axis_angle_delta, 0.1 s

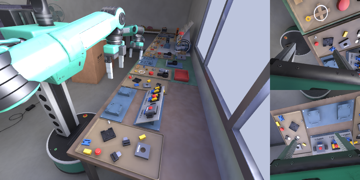R 492 -92 277, 0 0 -100, 0 100 0, 110. L 436 408 168, -2 -24 -97, 86 -49 11, 110. Base. Camera 720 -558 521, -23 79 -57, 96 29 3

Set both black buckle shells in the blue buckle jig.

right position: 0.0 0.0 0.0; rotation: 0.49 -0.86 0.12 0.1
left position: 1.3 -2.9 -0.6; rotation: 0.30 0.35 0.89 3.9
base: 0.0 0.0 0.0
